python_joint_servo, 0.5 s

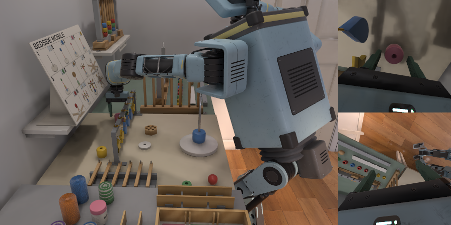R joints 148 64 -101 121 -70 97 -31, 404 -297 322, 0 0 -100, -100 3 0, 110. L joints 112 29 -115 50 -77 73 -22, 626 337 37, -9 7 -99, 67 74 -1, 71. Torso joints 404. Base. Camera -527 934 653, 70 -57 -43, -64 -77 -1
right.servo_j([2.578, 1.113, -1.760, 2.112, -1.221, 1.700, -0.540])
right.gripper.move(0.110)
left.servo_j([1.960, 0.503, -2.012, 0.879, -1.348, 1.274, -0.381])
left.gripper.move(0.071)
torso.move(0.404)
base.move(0.000, 0.000, 0.000)

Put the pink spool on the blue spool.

left.servo_j([1.938, 0.543, -2.010, 0.933, -1.371, 1.193, -0.359])
left.gripper.move(0.021)
